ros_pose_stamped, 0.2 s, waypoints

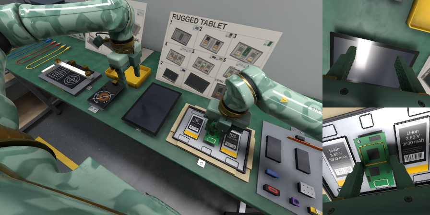R 453 -25 852, 1 1 -100, 0 -100 -1, 45. L 455 320 934, 0 0 -100, 100 1 0, 66. Base. Camera 175 36 1264, 53 29 -80, 49 -87 0
right_pose: {position: {x: 0.4530, y: -0.0253, z: 0.8515}, orientation: {x: -1.000, y: -0.001, z: -0.005, w: 0.004}}
right_gripper: {position: 0.0448}
left_pose: {position: {x: 0.4545, y: 0.3204, z: 0.9340}, orientation: {x: 0.704, y: 0.710, z: -0.001, w: 0.000}}
left_gripper: {position: 0.0658}
base: {forward: 0.0000, left: 0.0000, turn_left: 0.000}

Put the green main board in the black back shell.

right_pose: {position: {x: 0.4535, y: -0.0252, z: 0.8445}, orientation: {x: -1.000, y: -0.001, z: -0.006, w: 0.004}}
right_gripper: {position: 0.0349}
